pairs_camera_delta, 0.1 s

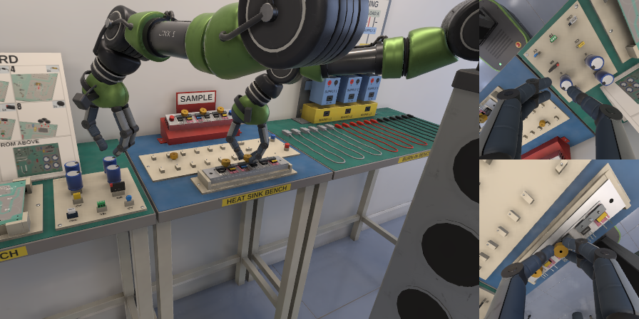R 18 -12 798, -6 90 43, 98 14 -14, 12, tips 0 -15 146, 12 14 146, -12 15 146. L -268 -30 659, -7 90 44, -96 -18 22, 24, tips 0 21 146, 12 -20 147, -12 -20 146. Base. Camera 392, 7 -90 -43

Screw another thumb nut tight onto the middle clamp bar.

R: position x=+0 y=+0 z=+0 rotation rx=+0.0 ry=+0.0 rz=+0.2 grip=-12 thumb thumb_x=+0 thumb_y=+4 thumb_z=-1 index index_x=+0 index_y=-2 index_z=+0 middle middle_x=+0 middle_y=-2 middle_z=+0 | L: position x=+0 y=+0 z=+0 grip=-1 thumb thumb_x=+0 thumb_y=+0 thumb_z=+0 index index_x=+0 index_y=+0 index_z=+0 middle middle_x=+0 middle_y=+0 middle_z=+0 | base forward=+0 left=+0 turn_left=+0.0
